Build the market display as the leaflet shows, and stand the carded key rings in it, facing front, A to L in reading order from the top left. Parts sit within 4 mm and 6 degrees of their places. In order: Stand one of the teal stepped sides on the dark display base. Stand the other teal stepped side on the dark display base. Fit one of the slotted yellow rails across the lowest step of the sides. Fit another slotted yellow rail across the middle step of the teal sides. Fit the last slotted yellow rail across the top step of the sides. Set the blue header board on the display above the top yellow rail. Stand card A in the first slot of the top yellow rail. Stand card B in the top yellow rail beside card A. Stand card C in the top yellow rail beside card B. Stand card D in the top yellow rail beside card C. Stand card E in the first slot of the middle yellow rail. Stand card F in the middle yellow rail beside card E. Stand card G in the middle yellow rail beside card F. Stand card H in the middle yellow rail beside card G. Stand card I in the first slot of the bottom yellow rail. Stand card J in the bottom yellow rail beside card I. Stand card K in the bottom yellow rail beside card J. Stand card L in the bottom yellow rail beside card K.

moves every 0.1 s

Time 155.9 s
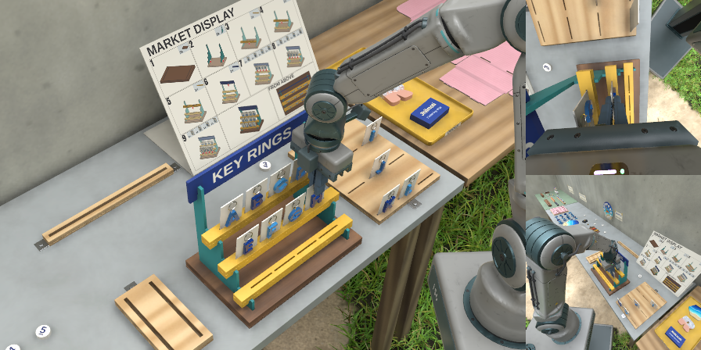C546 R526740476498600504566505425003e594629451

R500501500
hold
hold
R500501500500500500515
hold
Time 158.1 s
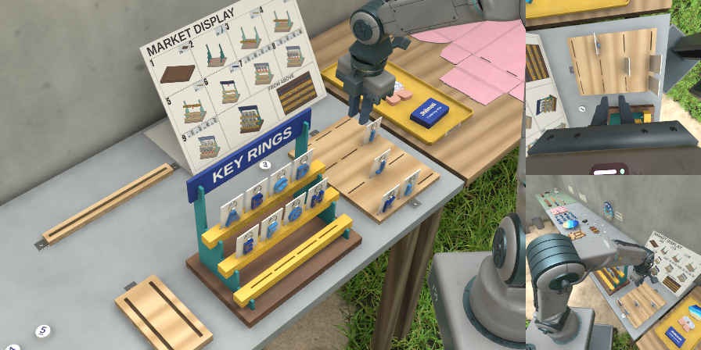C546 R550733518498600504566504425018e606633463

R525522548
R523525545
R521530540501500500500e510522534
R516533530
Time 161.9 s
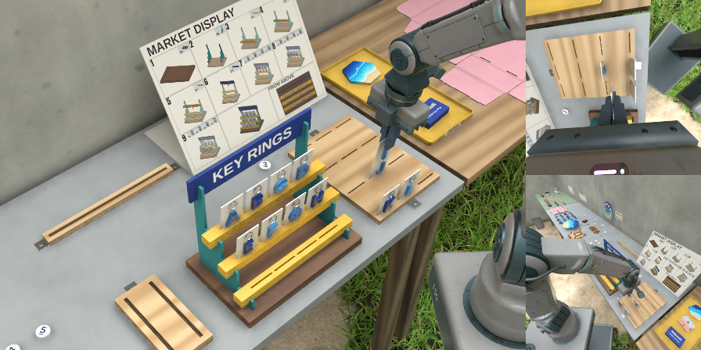C546 R563739505493600506566509425003e607625443

R488495445500499503500
R483496446500500503500e479497438
R478496448500500503500e481501441
R473496451500500502500
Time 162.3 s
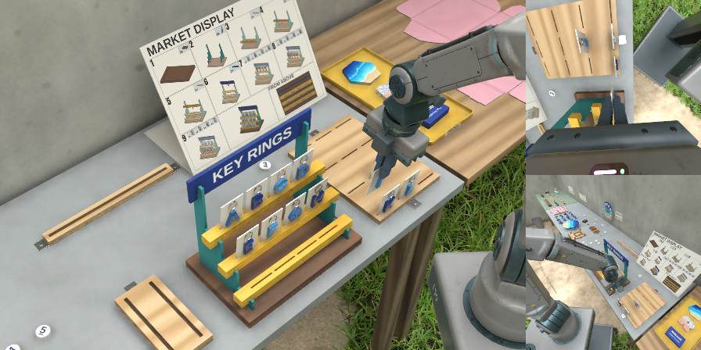C546 R556737480489599507565513425003e599624418

R467495453500499503500
R462495457
R458495460500500503500e496504478
R455495464500500503500e494503487
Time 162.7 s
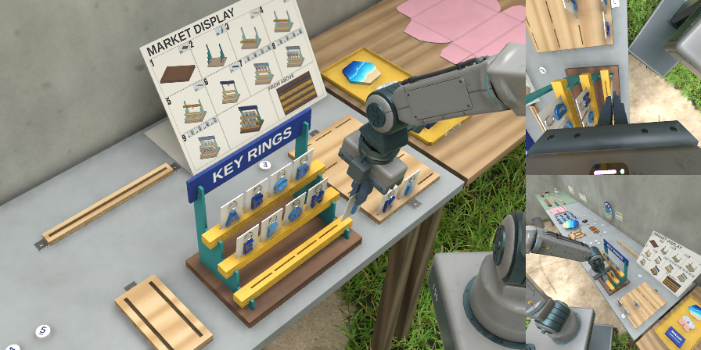C546 R542735463486599508565515426003e597625405

R453496466500500503500e493502494
R452497468500499503500e489501501
R451499470500500503500e483503499
R450503471501500503500e474506491
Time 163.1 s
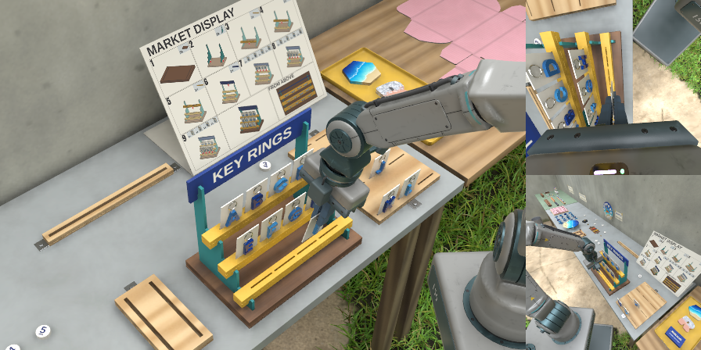C546 R523734450483598509565518426003e592626403

R451508472501500503500e466512483
R456517476
R463524481
R476528489
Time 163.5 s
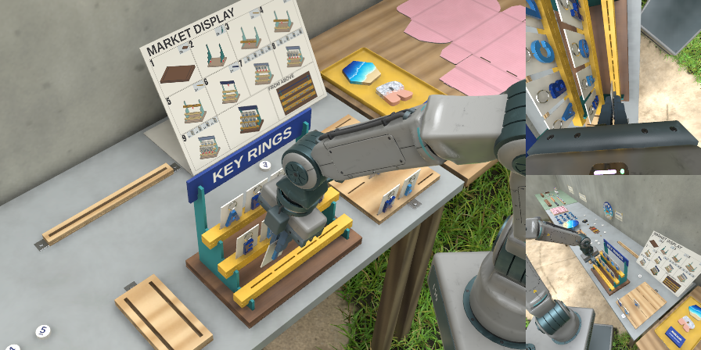C546 R506741440481598510564520426003e577632395

R487526494
R496516498
R499506500500500501500
hold
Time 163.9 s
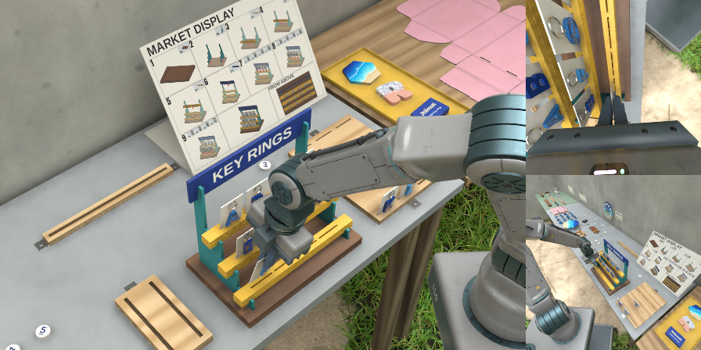C546 R502748439480598509564520426003e571635394

hold
hold
R500500500
R500503500
R500505499
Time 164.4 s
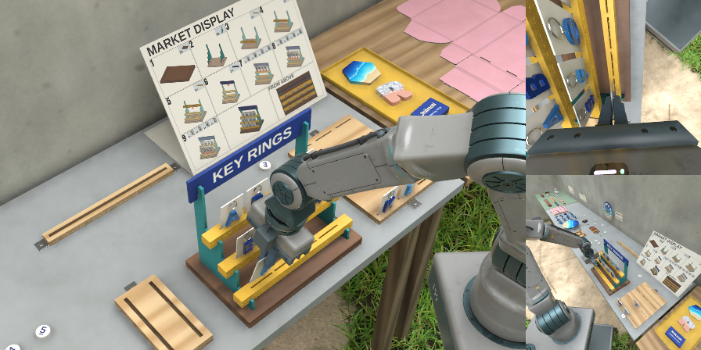C546 R502748439480597509564520426003e570635394

R500506499
R501505498499499500500
R503503498
R502502498498500499500
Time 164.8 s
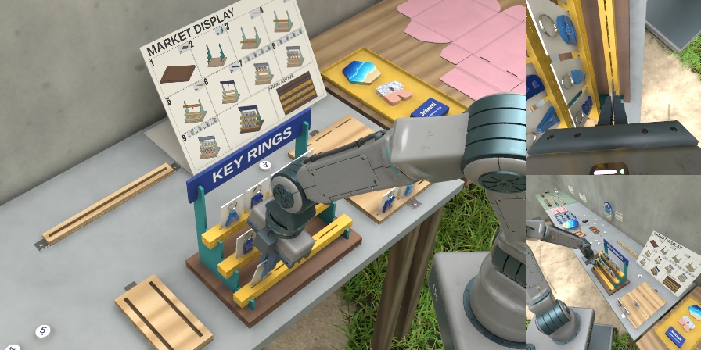C546 R502750438479597509565521427003e570635394

R501502500497500497500
R498501503496500496500
R499501505495500495500
R499500505495500495500
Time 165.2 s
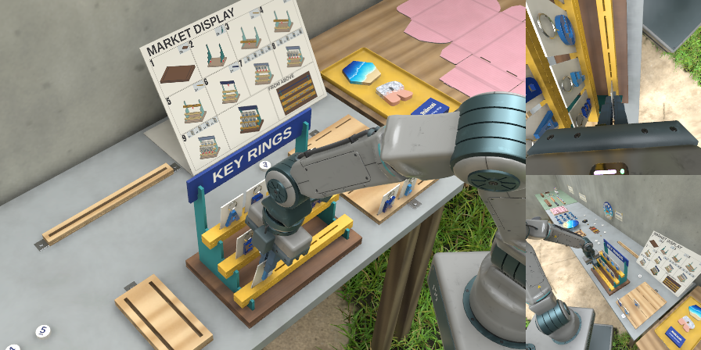C546 R503750439484599504566513426003e567637396

R499500504497500495500
R498501502500500494500
R497503500502501493500
R496504499502501494500
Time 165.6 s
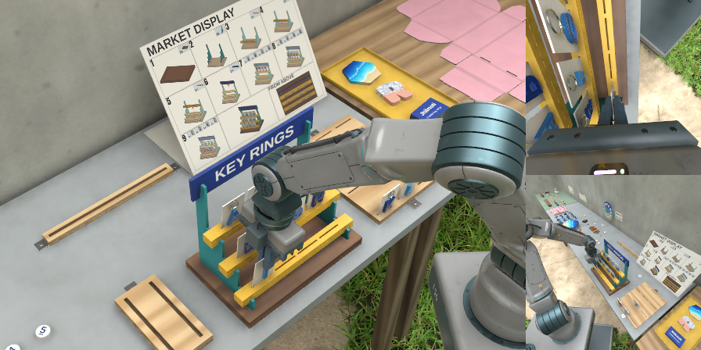C546 R502751440493600502566506425003e562640394

R495504499502501495500
R496503500502500497500
R497503500
R499502500
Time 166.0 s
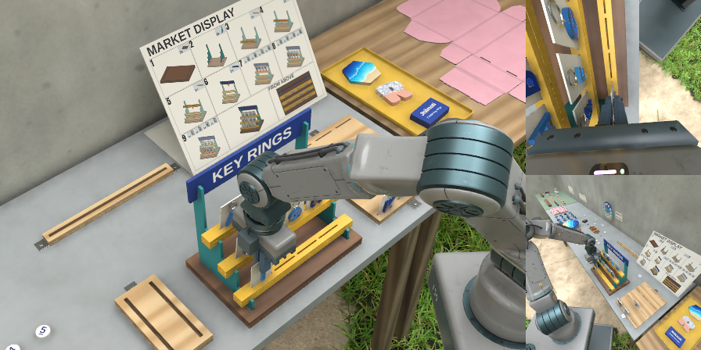C546 R501752439498600504566504425003e558643392

R500502500
hold
hold
R500500500
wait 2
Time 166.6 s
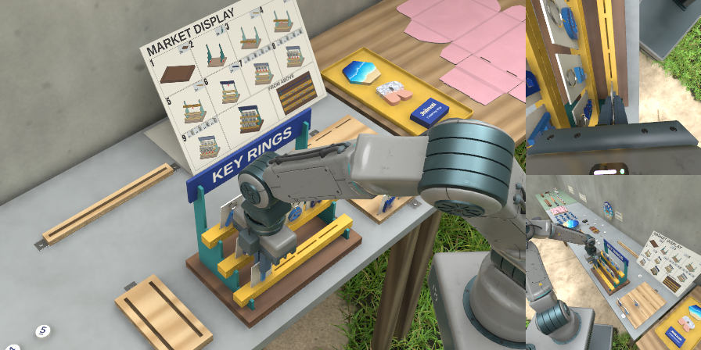C546 R501752439498600504566505425003e559643392

hold
R500500500500500500515
hold
hold
hold
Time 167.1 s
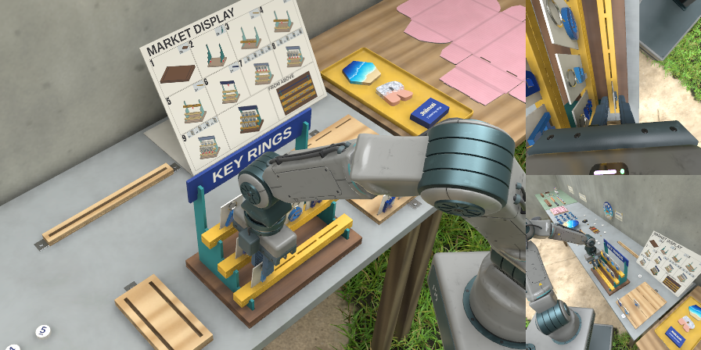C546 R501752439498600504566505425018e559643392

R500496500
R500482500
R505469500
R521474504
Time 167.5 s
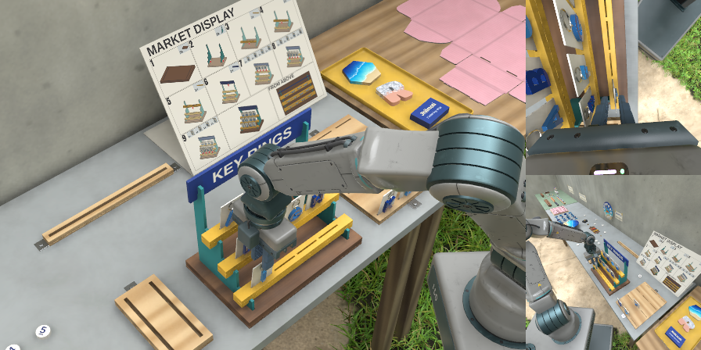C546 R501746439498600505566505425018e563640392

R538487509
R550496514
R555497516
R557498519
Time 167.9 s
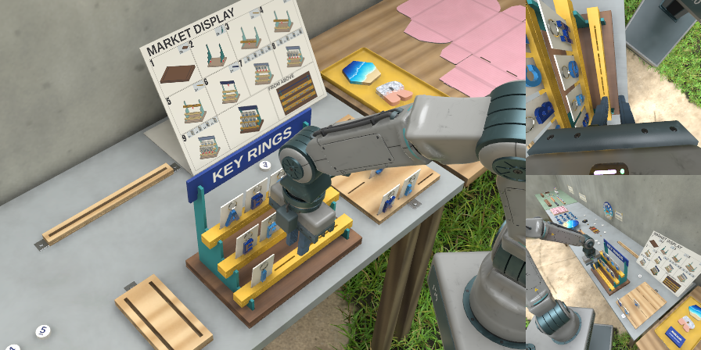C546 R516742443497600504566505425018e577632397

R556498521
R555498524
R553499527e532491513
R550499532e519496502
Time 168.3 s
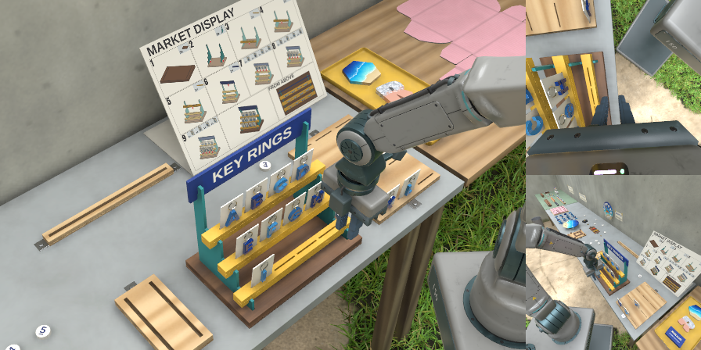C546 R541741453497600504566505425018e593625407

R545498538e510498502
R538497546e507497516
R532497552e507496532
R524497557e512495548
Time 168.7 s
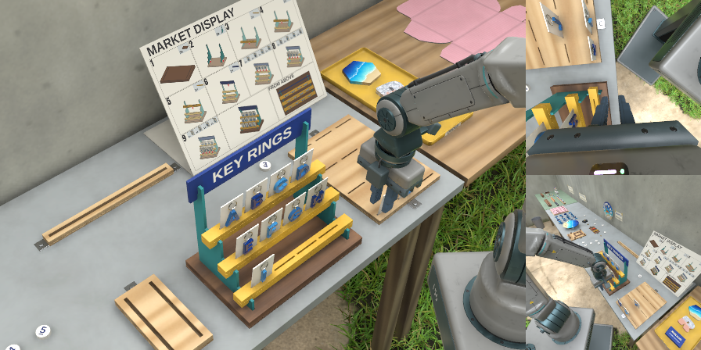C546 R557741469497600503566504425018e597624414

R518498559
R512499561
R508500561
R505503560
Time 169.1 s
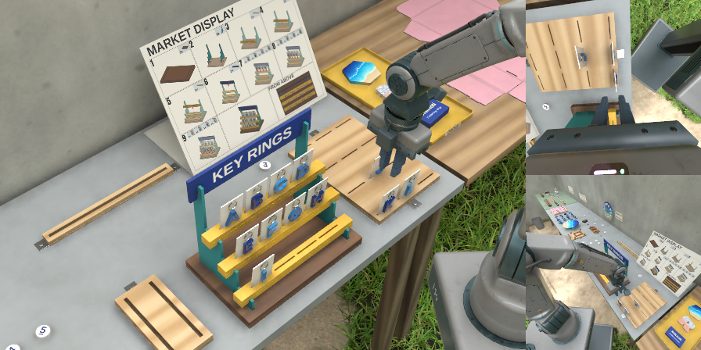C546 R563741492498600503566504425018e608625440

R503508559
R502517553
R501525545500500501500
R500529529
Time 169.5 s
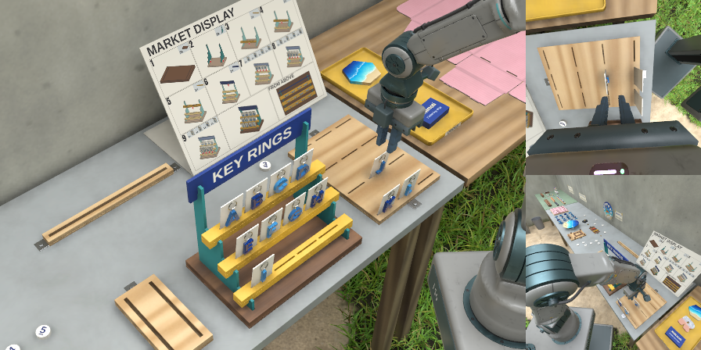C546 R565746511498600503566504425018e614633464

R500526516
R499515505
hold
R500500500
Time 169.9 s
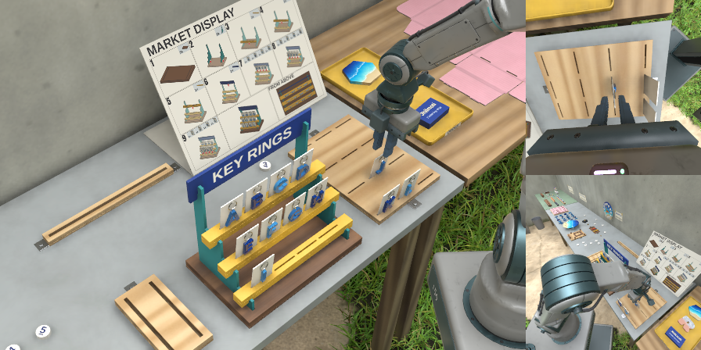C546 R564754517497600503566505425018e614637471

hold
hold
R500506501501500500500
R500516502
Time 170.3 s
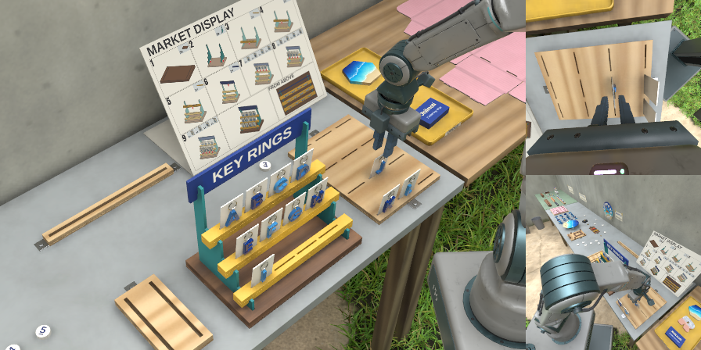C546 R564754517497600504566505425018e614637471

R500521502
R500518502
R500510501501500500500
hold
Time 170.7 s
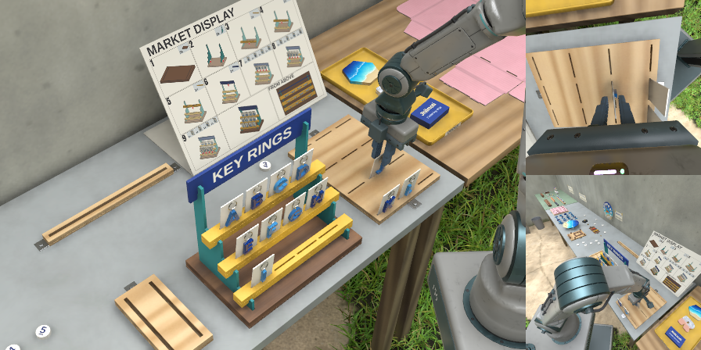C546 R565762518497600505566505425018e612640476

hold
R500499500500501500482
hold
hold
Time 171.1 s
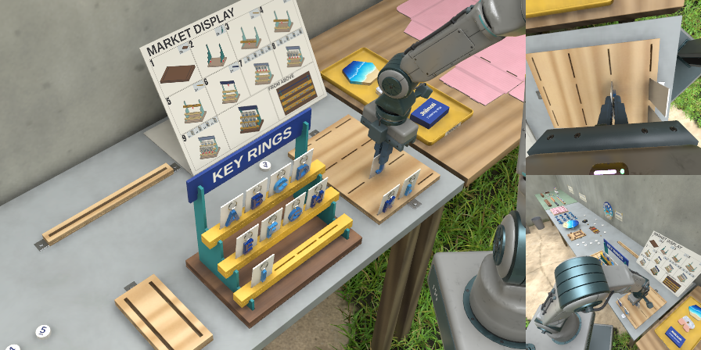C546 R565762518497600505566506425004e612639475

hold
hold
R500497500
R500492500
R500488499
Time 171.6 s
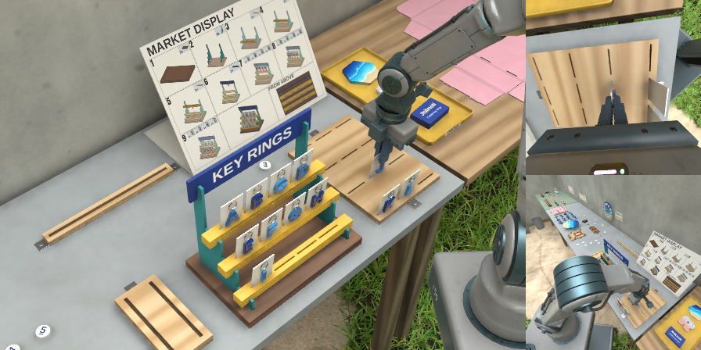C546 R565761518497600505566505425003e612639475

R500487499
R499482495
R496472489e505488478
R491468476500499501500
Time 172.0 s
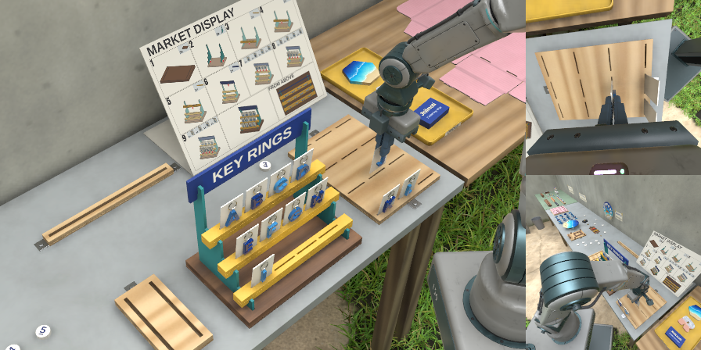C546 R564753516497600505565506425003e613635469

R486471461500499502500
R480479450500500503500
R477486445501500503500
R475491444501500504500
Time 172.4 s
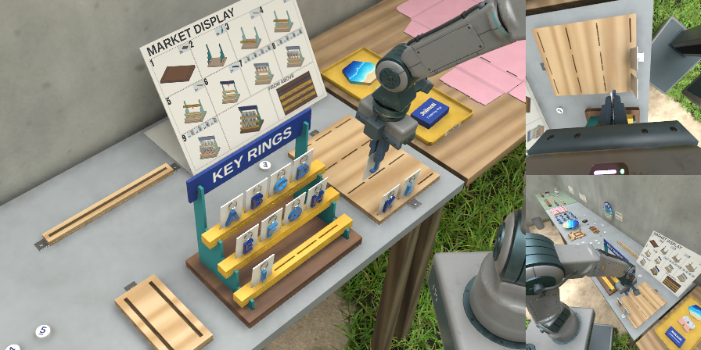C546 R557744498494600506566509425003e610627451

R473493445500499504500
R469493447500500504500
R465494450500500504500
R461494452500500505500
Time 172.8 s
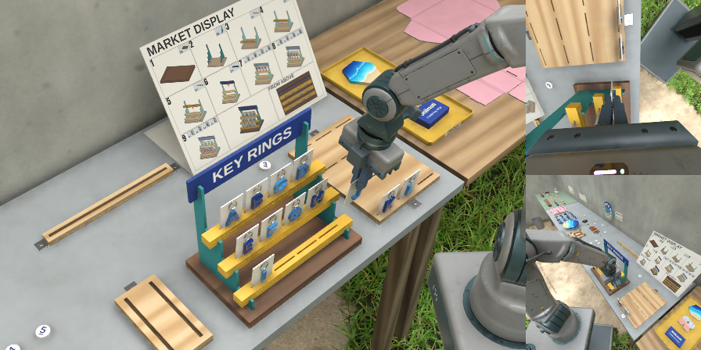C546 R544741477489599508565513425003e603624433

R459494454500499505500
R456494456500499505500
R454495458500499504500
R456501462500500503500e490506539
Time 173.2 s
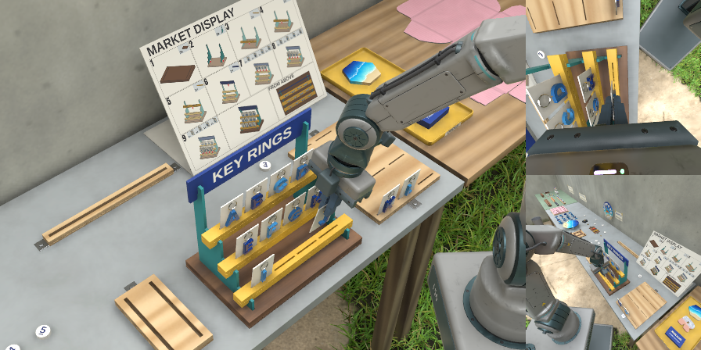C546 R527739459483598508565518426003e600624432

R460508467500500503500e479509542
R467516474e472511534
R478522483500500502500e471511523
R489522491e478509515
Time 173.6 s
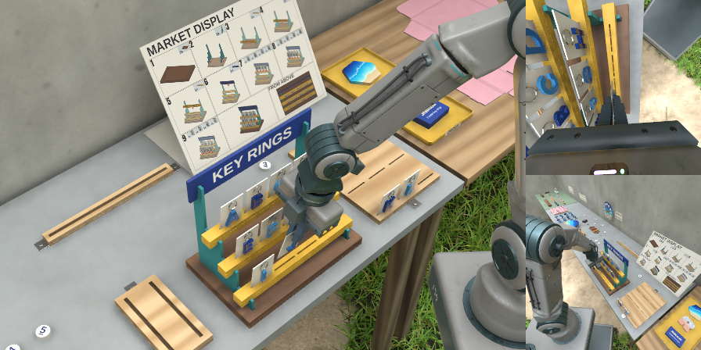C546 R514744449480598509565520426003e591628446

R497513497
hold
hold
hold
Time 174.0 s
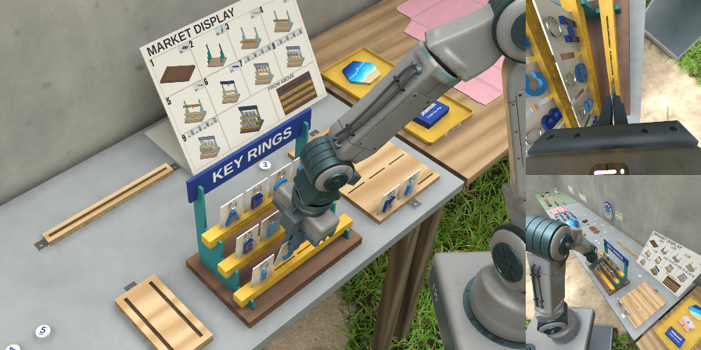C546 R513748448479597509564521426003e588629448

hold
R500502500
R500504500
R500506500
R501505499
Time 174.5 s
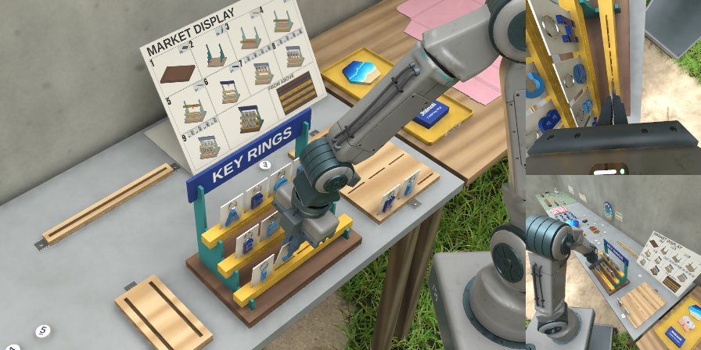C546 R513749448479597509564521426003e587629448

R503503498
R502502499499500498500
R500501502497500497500
R498500504496500496500
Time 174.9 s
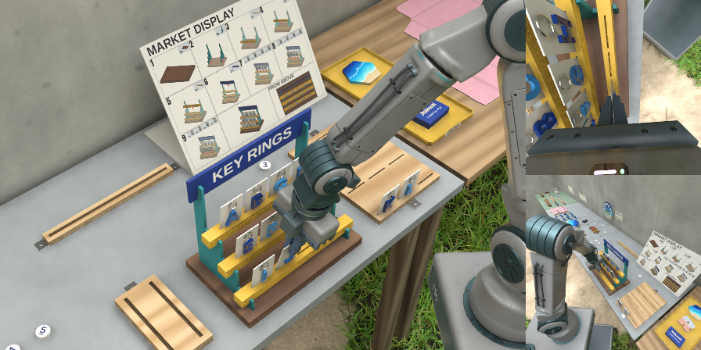C546 R513750448481598508565518426003e586630450

R499500505495500495500
R499500504496500495500
R498501504497500494500
R497502501500500494500
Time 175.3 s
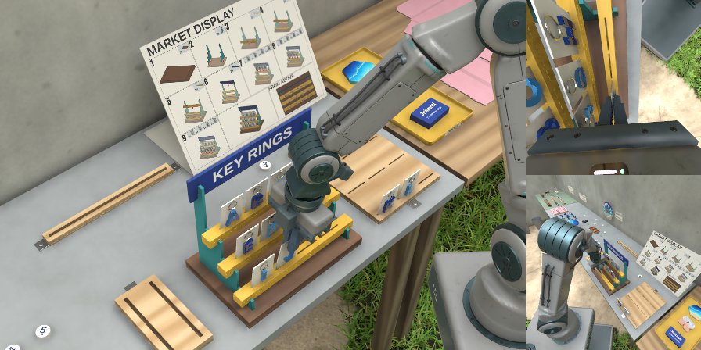C546 R513750450488599502566509425003e585633457

R496503500502501493500
R496503499502501494500
R496503499502500496500
R497503500502500498500
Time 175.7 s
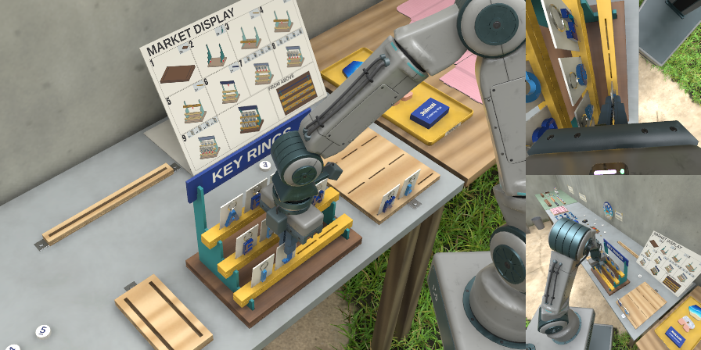C546 R512751449497600504566505425003e579635458

R498503499
R499502500
R500501500500500500500
hold
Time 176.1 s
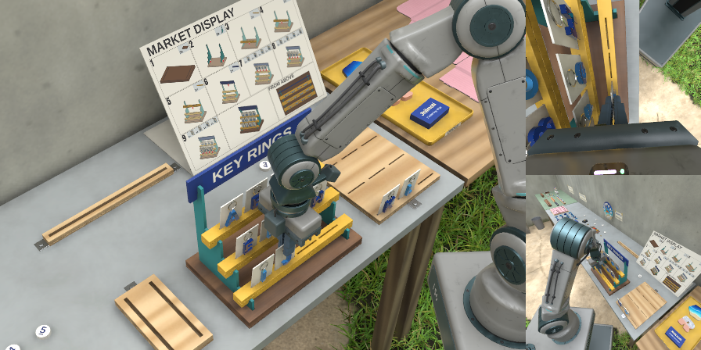C546 R511752449498600505566505425003e578636458

hold
R500501500500500500515
hold
hold
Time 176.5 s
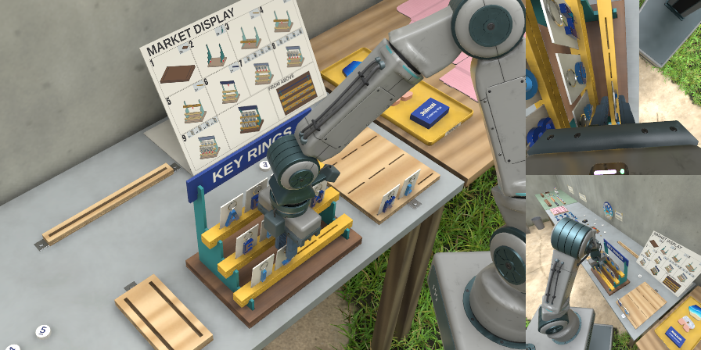C546 R511752449498600504566505425018e578636459

hold
R500497500
R501483500
R504469501
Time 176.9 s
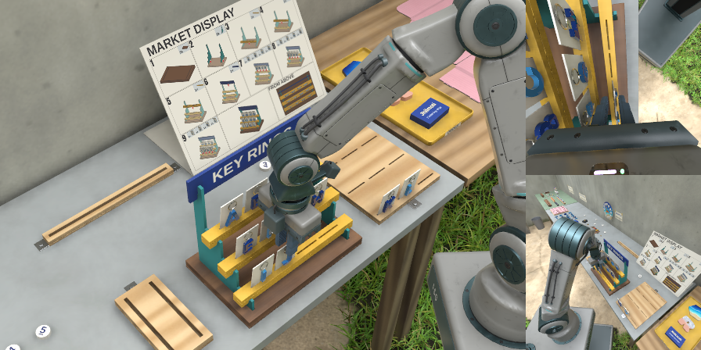C546 R511748449498600505566505425018e579635458

R516472510
R529486522
R540497532
R545500536e534489487
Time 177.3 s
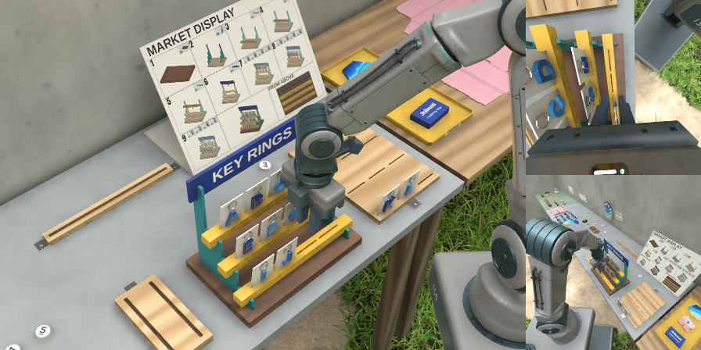C546 R524742458498600504566505425018e591629451

R547500537e532490484
R548500539e528491481
R547500539501500500500e523492478
R548501538
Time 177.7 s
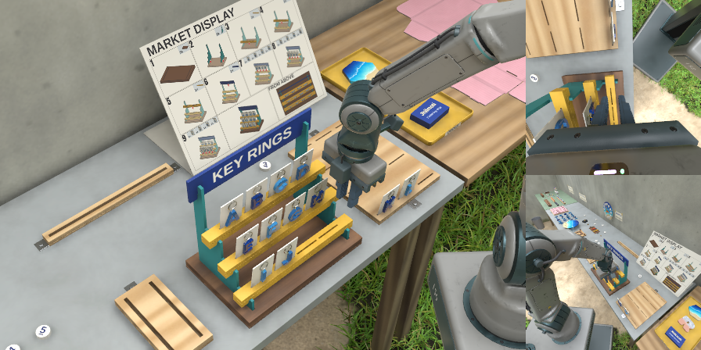C546 R543743473498600505566505425018e603626444

R547502538
R547504538500500500500
R543510535
R538518530
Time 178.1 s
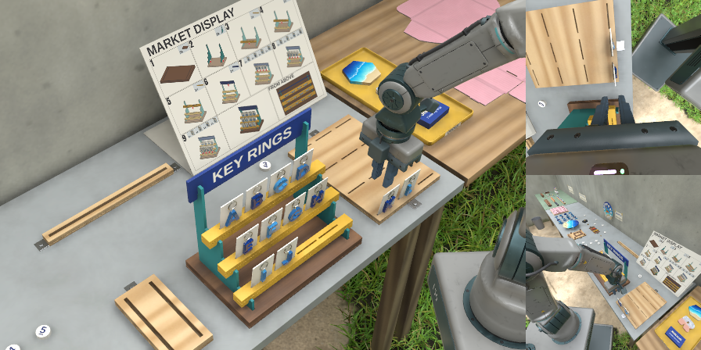C546 R561745487497600504566505425018e608625441

R525525520
R513526511
R503518503
hold
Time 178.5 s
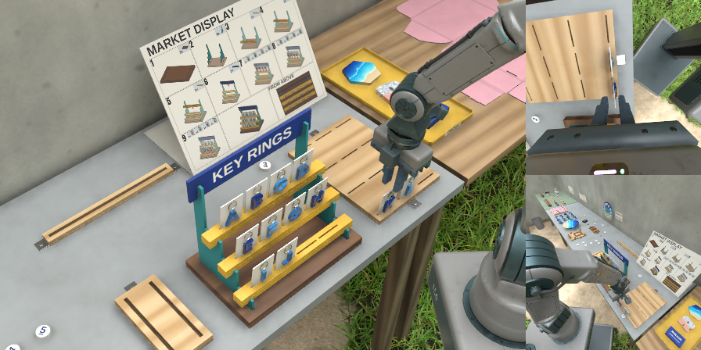C546 R566754491497600504566505425018e612628453

hold
hold
hold
R500511501
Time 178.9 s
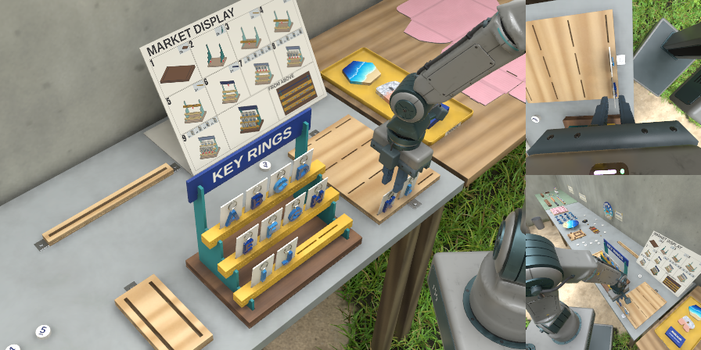C546 R566754491498600505566505425018e612628453

R500522502
R499523502
R499515501
R500507499
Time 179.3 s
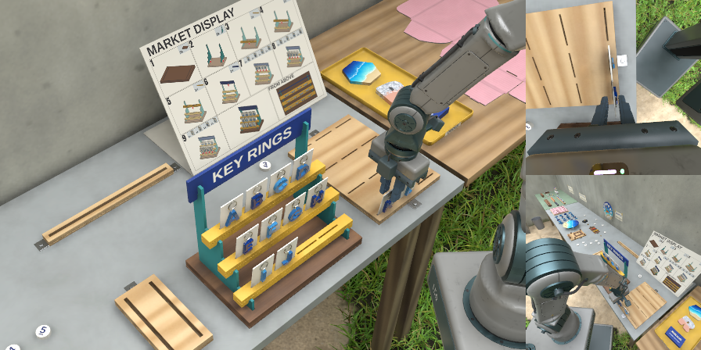C546 R566761492498600504566505425018e610631461

hold
hold
R500500500500500500482
hold
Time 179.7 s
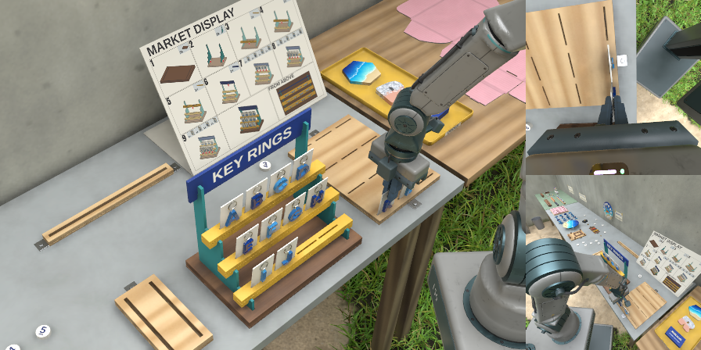C546 R566762492498600505566505425004e609632461

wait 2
R500499500
R500495500e505499497
R500490500
R501488499
